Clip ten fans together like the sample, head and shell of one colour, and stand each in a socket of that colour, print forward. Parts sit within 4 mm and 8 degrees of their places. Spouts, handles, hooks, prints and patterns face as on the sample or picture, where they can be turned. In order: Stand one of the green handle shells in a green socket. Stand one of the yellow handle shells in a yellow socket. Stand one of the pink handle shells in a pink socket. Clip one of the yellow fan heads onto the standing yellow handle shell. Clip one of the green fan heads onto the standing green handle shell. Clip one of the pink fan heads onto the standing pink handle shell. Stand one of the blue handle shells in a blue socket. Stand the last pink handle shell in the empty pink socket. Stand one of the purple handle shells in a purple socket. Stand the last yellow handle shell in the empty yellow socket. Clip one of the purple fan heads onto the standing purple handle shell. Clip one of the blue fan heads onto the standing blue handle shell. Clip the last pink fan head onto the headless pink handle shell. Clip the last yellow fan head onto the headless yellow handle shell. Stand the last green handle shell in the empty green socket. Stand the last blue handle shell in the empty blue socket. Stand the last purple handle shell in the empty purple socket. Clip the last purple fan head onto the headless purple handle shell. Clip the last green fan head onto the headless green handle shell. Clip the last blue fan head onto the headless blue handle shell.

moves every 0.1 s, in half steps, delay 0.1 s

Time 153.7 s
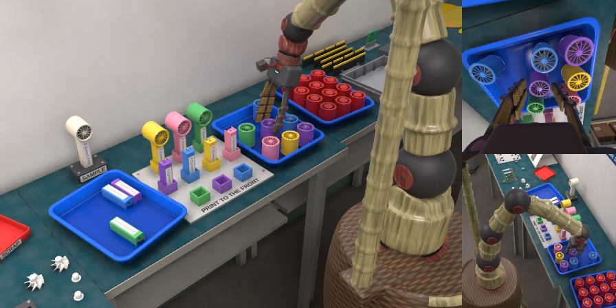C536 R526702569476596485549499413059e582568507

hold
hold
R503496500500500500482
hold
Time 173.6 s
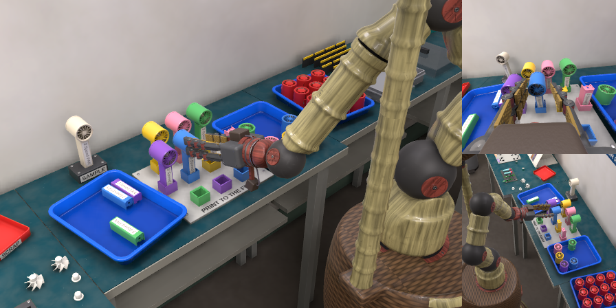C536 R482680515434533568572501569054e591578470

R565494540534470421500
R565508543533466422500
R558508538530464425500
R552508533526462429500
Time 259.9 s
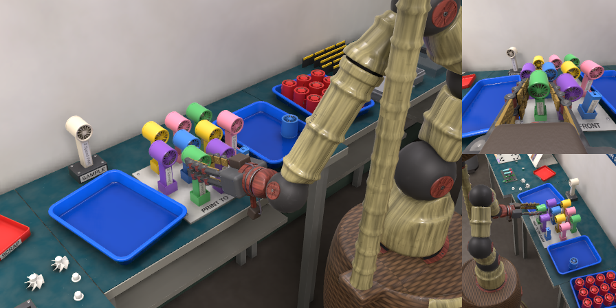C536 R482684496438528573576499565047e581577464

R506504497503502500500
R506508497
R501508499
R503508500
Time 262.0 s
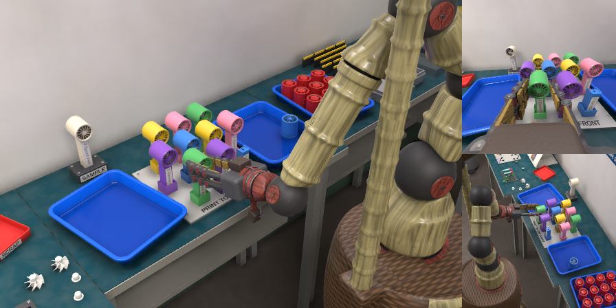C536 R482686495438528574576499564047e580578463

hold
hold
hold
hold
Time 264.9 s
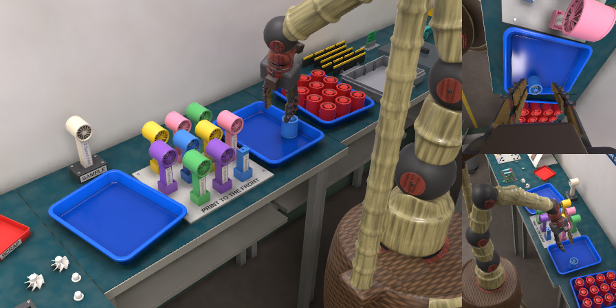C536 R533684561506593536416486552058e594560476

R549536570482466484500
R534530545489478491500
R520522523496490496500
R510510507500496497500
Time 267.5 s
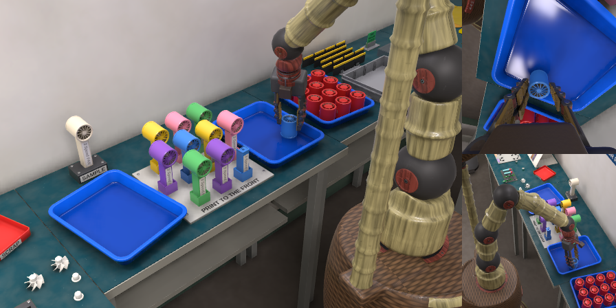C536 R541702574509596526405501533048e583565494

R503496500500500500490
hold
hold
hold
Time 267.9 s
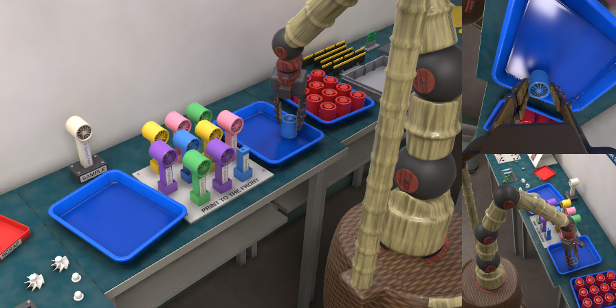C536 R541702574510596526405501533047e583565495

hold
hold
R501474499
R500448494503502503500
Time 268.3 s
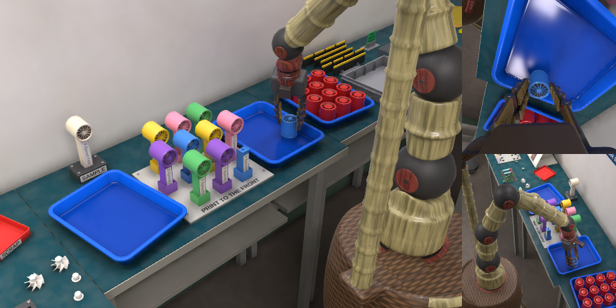C536 R541702574510596526406501533047e583565495

R490422476511516509500
R478414455523532517500
R469424443528544526500
R469444440528548531500
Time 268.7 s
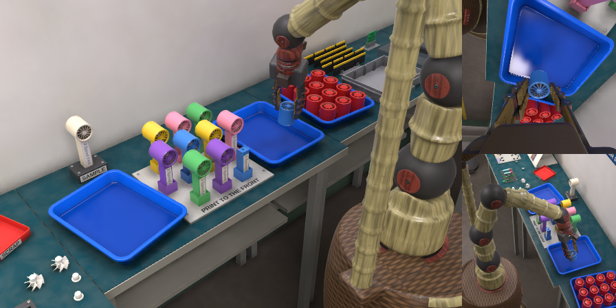C536 R538687568506593535412488546047e590561483

R469462443528550537500
R469468446525550543500
R469472446524548547500
R472472446521546552500
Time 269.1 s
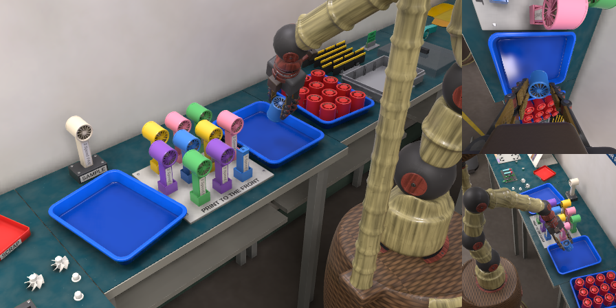C536 R531679556498585553440457567047e602561470

R473474448519544557500
R472472446514544562500
R471474445511542568500
R469472443508540574500
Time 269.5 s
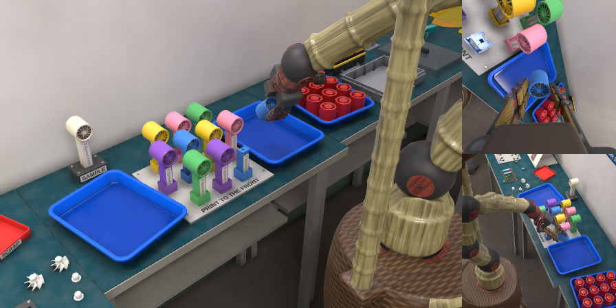C536 R525674545485573567486432571047e614564465

R468472442504536578500
R465472439498532583500
R465478436494526588500
R465488433488522590500
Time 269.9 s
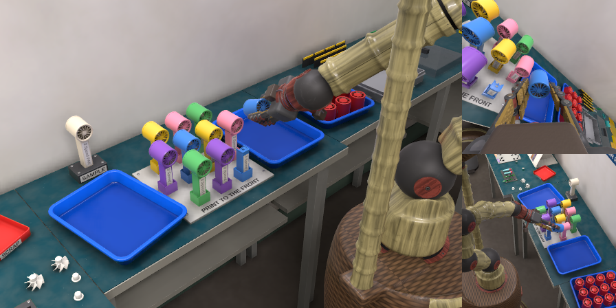C536 R517669533466556575542438566047e626571465

R465508433484514589500
R469530443481508583500
R480552463478502575500
R490564482478500564500
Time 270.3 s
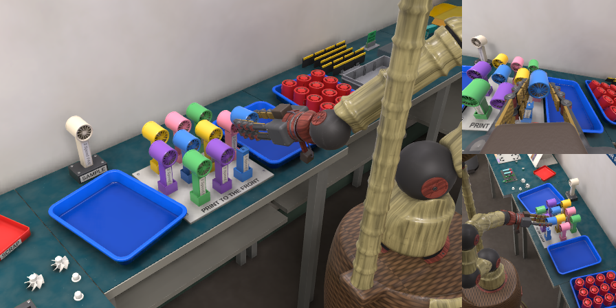C536 R510673520444537575574482564047e633584471

R499556493484498541500e501554493
R501538499490498521500
R504518501
hold
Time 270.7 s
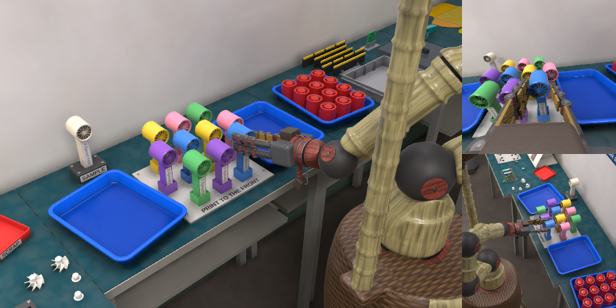C536 R509683519435528571575508566047e634596471

R504498501500500500500
hold
hold
R501496499
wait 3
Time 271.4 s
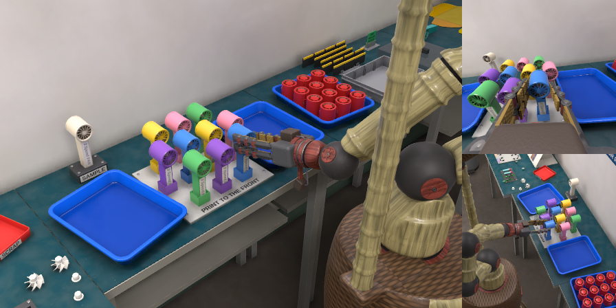C536 R509684519435528571575508566047e634597471

R503500497
R503504497499500499500
R503508497
R503510500
R503512500
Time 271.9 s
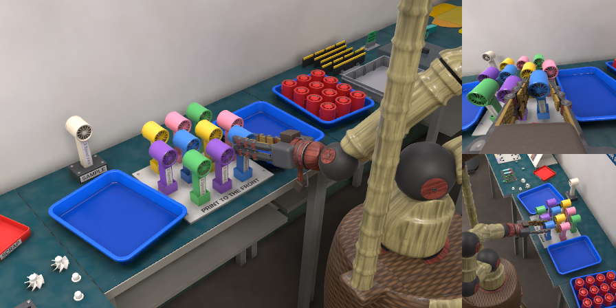C536 R509685519435529570575508566047e634597471

R503512500
R501512499499500499500
R501514499497500497500
hold
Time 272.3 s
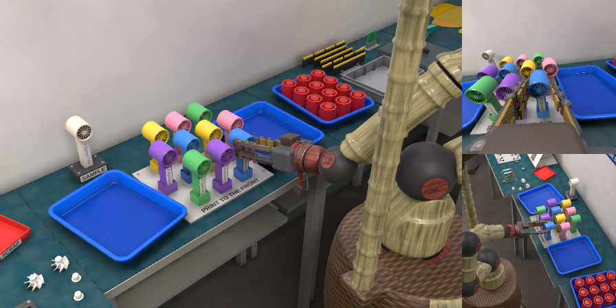C536 R509687519435528571575508566047e632598471

hold
R503506500
R503496500500500497500
R503490500
R503484500
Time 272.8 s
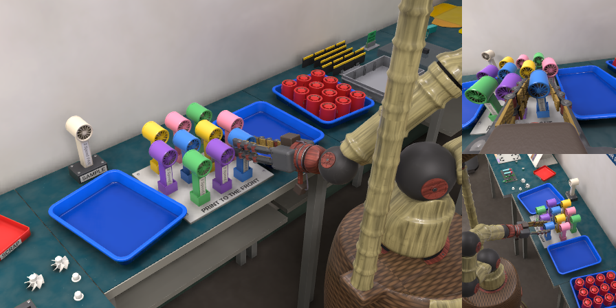C536 R509687519435529571575508566047e632598471

R503484500
hold
hold
hold
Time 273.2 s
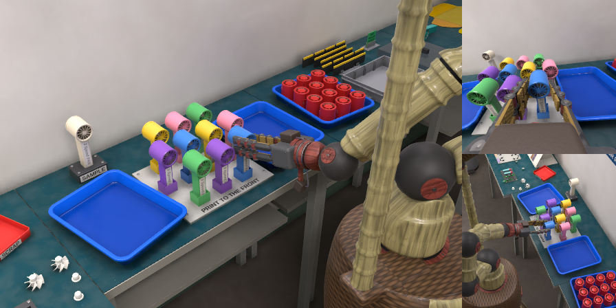C536 R509685519435529571575507566047e634597471

hold
R503504500
R503510500501500501510
R503508500501500501508
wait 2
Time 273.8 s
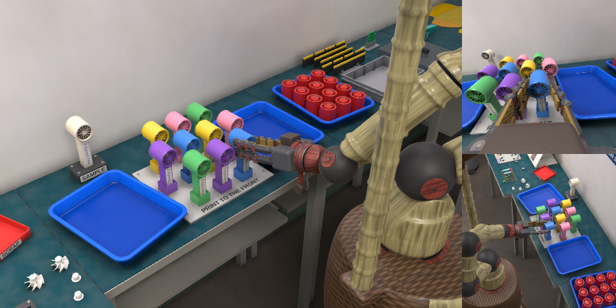C536 R509687519435529571575508566047e633598471

hold
hold
hold
hold
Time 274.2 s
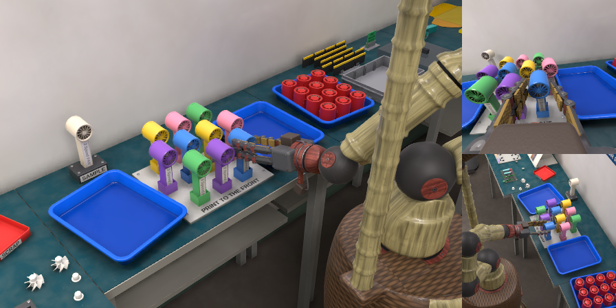C536 R510687519435529571575508566055e633598471

R513482487
R523462477
R527432476
R523408480500500500540
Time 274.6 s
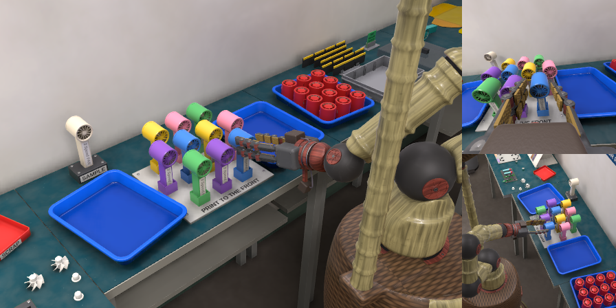C536 R512682516435529571575507566055e636596473

R516398485500500500540
R513406487500502500540
R513434487500502500540
R514462486500500500540
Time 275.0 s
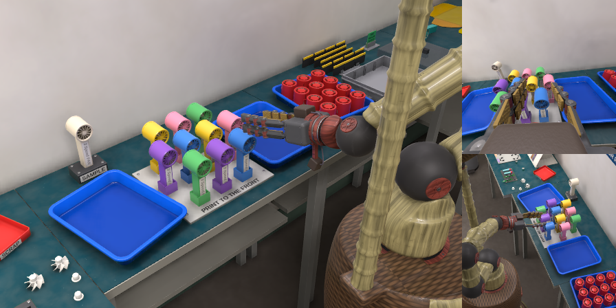C536 R515663513435529571575508566062e649593478

R511484489500500500535
hold
hold
hold
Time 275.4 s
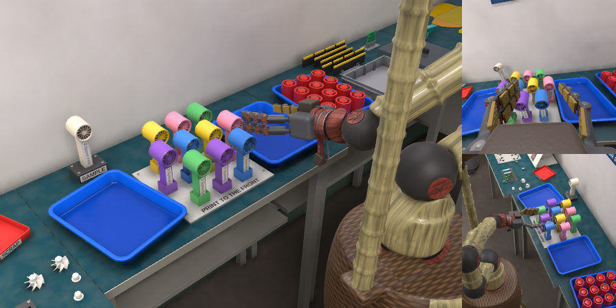C536 R517660511435529570575508566096e653593482

hold
hold
hold
hold
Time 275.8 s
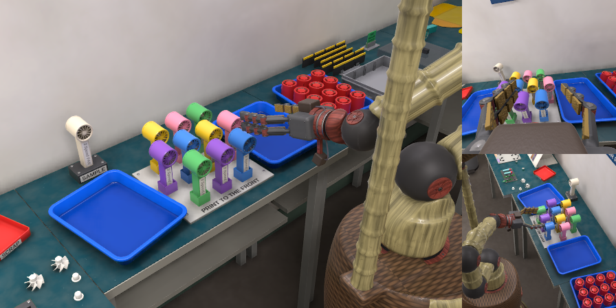C536 R517660511435529571575508566100e653593482

hold
hold
hold
hold
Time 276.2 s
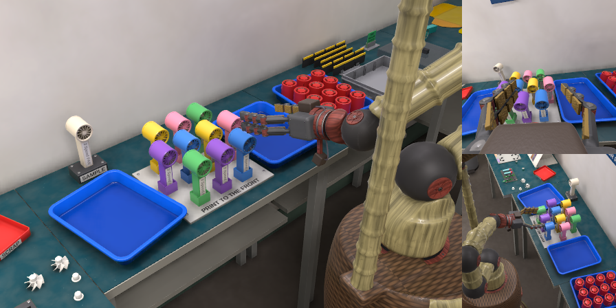C536 R517660511435529571575508566100e653593482

done
